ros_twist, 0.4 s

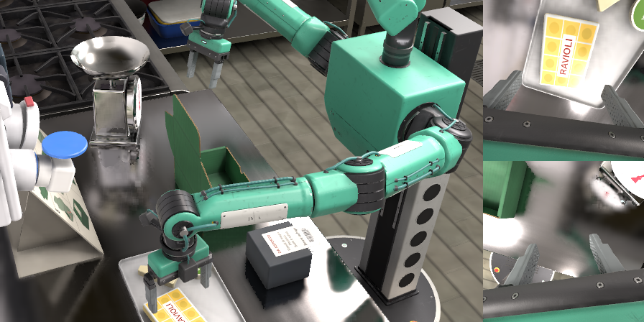R 492 -257 209, 24 8 -97, 42 -91 3, 70. L 806 342 105, 0 1 -100, -99 -15 0, 110. Base. Camera 1143 1172 1115, -39 -70 -60, -89 45 5

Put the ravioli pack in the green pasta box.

right_twist: {linear: {x: 0.000, y: 0.000, z: 0.000}, angular: {x: 0.00, y: 0.00, z: 0.00}}
right_gripper: {position: 0.070}
left_twist: {linear: {x: 0.008, y: -0.029, z: -0.131}, angular: {x: 0.00, y: 0.00, z: 0.00}}
left_gripper: {position: 0.104}
cmd_vel: {linear: {x: 0.000, y: 0.000}, angular: {z: 0.000}}
